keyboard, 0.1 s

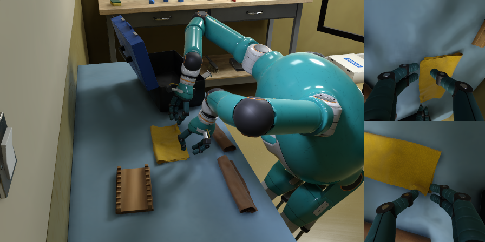R -23 749 1288, -27 94 -23, -50 7 87, 22, tips 0 -20 146, 12 19 147, -12 19 146. L 25 746 1080, -35 91 21, -93 -31 -20, 23, tips 0 21 146, 12 -19 147, -12 -19 146. Base. Camera 788, 0 51 86, 100 0 0

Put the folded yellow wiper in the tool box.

R> d2 r6 w1 l1 L> d2 r6 l2 x1
